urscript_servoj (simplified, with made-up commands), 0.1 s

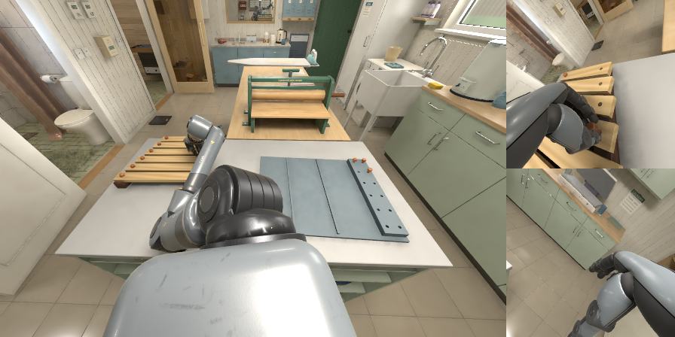R joints 80 53 -44 95 -117 94 -129, 586 -68 336, 0 0 -100, 100 0 0, 96, tips 17 -13 122, 29 106 123, 6 107 125, -18 107 121. L joints -40 13 74 108 12 -87 56, -116 716 79, 0 0 -100, 61 -80 0, 11, tips 17 -33 124, 25 -61 124, 6 -61 124, -14 -43 57. Torso joints 708. Base. Head 83 45. Camera 60 80 586, 8 71 -70, 99 -12 0
right: servoj([1.3905, 0.9294, -0.7736, 1.6552, -2.0338, 1.6354, -2.2538])
right: rq_move(0)
right: set_thumb([0.017, -0.013, 0.122])
right: set_index([0.029, 0.106, 0.123])
right: set_middle([0.006, 0.107, 0.125])
right: set_ring([-0.018, 0.107, 0.121])
left: servoj([-0.6926, 0.2338, 1.2884, 1.8923, 0.2071, -1.5232, 0.9711])
left: rq_move(226)
left: set_thumb([0.017, -0.033, 0.124])
left: set_index([0.025, -0.061, 0.124])
left: set_middle([0.006, -0.061, 0.124])
left: set_ring([-0.014, -0.043, 0.057])
set_torso([0.708])
set_base([0.000, 0.000, 0.0000])
set_head([1.4506, 0.7809])

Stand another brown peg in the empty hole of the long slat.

right: set_index([0.029, 0.106, 0.124])
left: servoj([-0.6924, 0.2326, 1.2867, 1.8909, 0.2063, -1.5221, 0.9711])
left: rq_move(218)
left: set_thumb([0.017, -0.032, 0.124])
left: set_index([0.025, -0.062, 0.124])
left: set_middle([0.006, -0.063, 0.124])
left: set_ring([-0.013, -0.042, 0.057])
set_base([0.000, 0.000, 0.0002])
